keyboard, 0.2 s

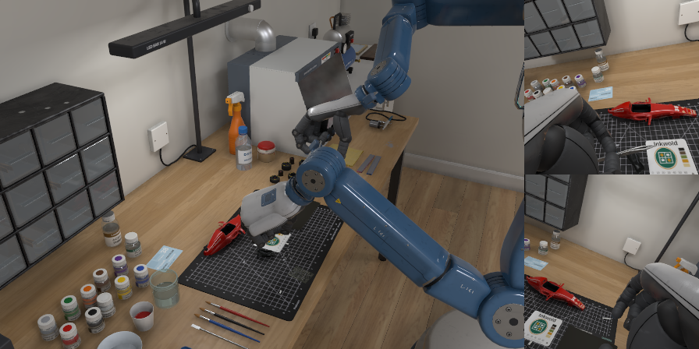R 140 611 1112, -21 96 -18, -86 -9 50, 26, tips 23 32 157, 24 96 157, 9 62 105, -14 57 94, -31 55 84. L 9 706 902, 8 95 31, 100 -7 -5, 0, tips 25 -55 154, 27 -73 157, 9 -64 89, -15 -61 80, -31 -59 72. Camera 1568, -1 51 86, 100 1 0

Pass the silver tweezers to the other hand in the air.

R> a17 r3 s15 k1 j2 x10 thumb 1 6 0 index 0 -1 0 L> d10 r13 w25 e8 l1 thumb 0 -1 0 index 1 2 0
